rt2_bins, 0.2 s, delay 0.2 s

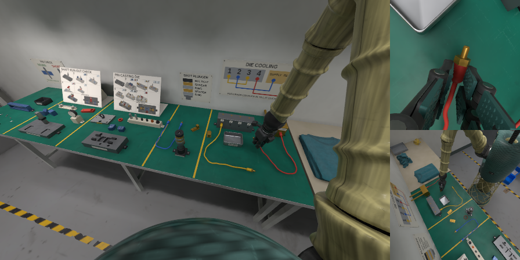R 623 -426 78, 24 -10 -96, 24 -96 16, 15. Base. Camera 133 -9 673, 73 -7 -68, -9 -100 0

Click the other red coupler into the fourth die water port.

0 152 129 126 138 143 91 255 128 128 128
